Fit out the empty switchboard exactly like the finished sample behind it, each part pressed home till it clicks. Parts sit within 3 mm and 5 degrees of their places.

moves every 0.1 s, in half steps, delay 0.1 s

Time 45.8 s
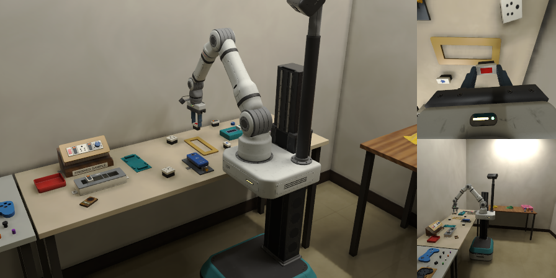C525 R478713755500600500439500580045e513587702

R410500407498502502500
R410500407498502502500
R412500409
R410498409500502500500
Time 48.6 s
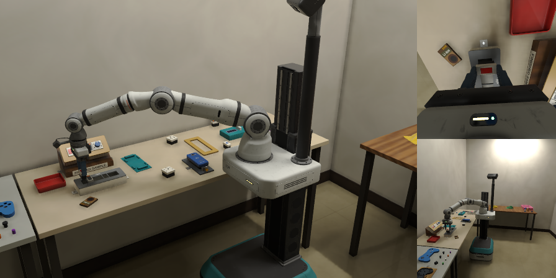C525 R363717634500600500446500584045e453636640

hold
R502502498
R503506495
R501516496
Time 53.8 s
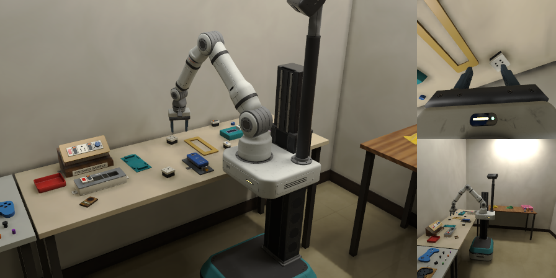C525 R464719757494598519403499476065e505590700

R581500601506468501500
R581500601506468501500
R581498599504474499500
R581500599502480500500
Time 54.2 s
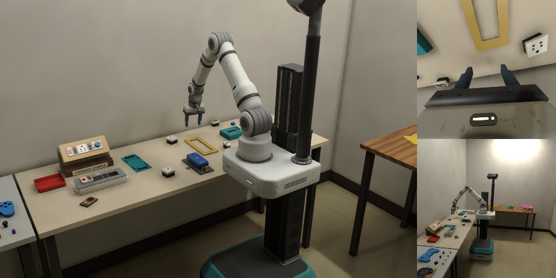C525 R479719776489597521410499457065e514592708

R581500599502486500500
R581500601
R581502599
R581506597
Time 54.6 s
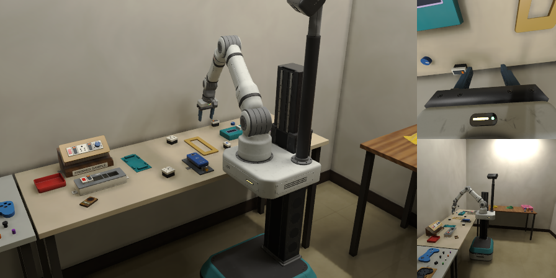C525 R496719798488597520414499450065e524598719

R570516585
R551530563
R529530537
R512514516
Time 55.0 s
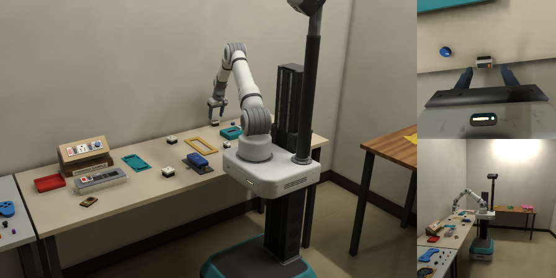C525 R509723814488597520413499450065e532608729

hold
hold
R500500498
R497508503
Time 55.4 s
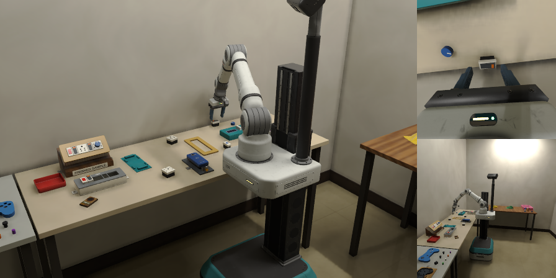C525 R510724815488597521413500450065e532611731

R490522508
R488534509
R493534506
R498522502500500500470
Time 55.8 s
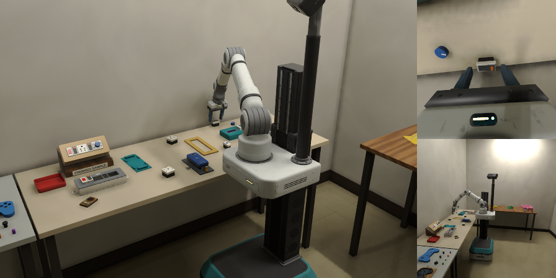C525 R508729816488597521413500450065e531614732

R500510500
hold
hold
hold
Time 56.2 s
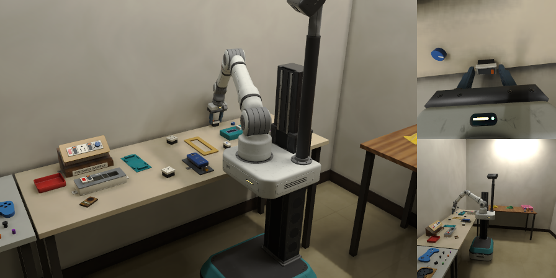C525 R508731816488597521413500450051e531616733

hold
hold
hold
R500480500500500500490
R500446498
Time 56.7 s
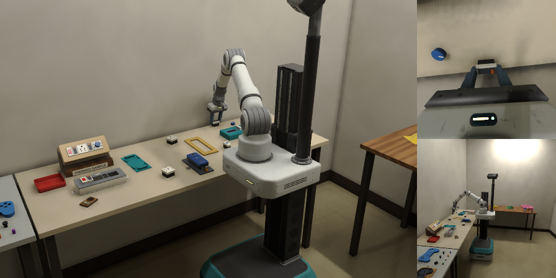C525 R508731816488597521413500450045e531615733

R487420480
R465418450500504500500
R441436425500512500500
R428466405500520500500
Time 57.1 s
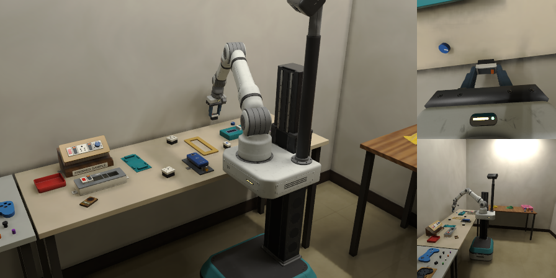C525 R503716810488597521412500452045e528601723

R424488398500526500500
R422498394498528500500
R422498394498530500500
R422500394498530500500
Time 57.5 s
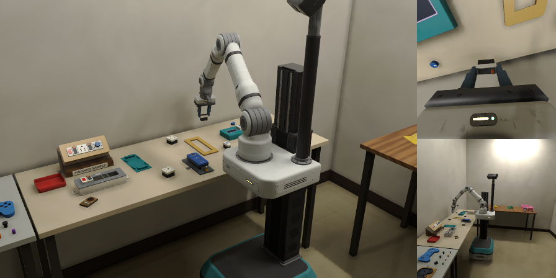C525 R487713788493597523405500469045e519592711

R422500396500530500500
R422500396500532502500
R422500394498532502500
R422500394498532500500
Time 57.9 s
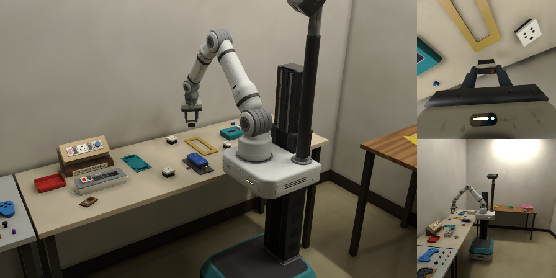C525 R473713768498597525401500489045e511588702

R424500396498530500500
R422500396498530502500
R424500394498532502500
R422500394500532500500
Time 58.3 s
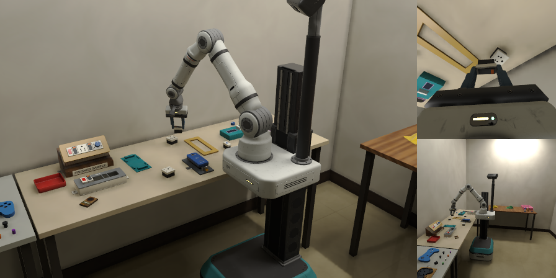C525 R454713743503597524401500514045e498586688

R422500396500530500500
R422500396498530500500
R424500396498532500500
R424500396498532500500
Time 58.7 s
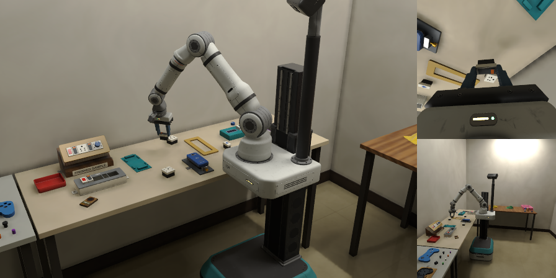C525 R440713723508597523406500533045e491588679

R422500394500530502500
R422500396500530502500
R422500396498530500500
R424500396498530500500
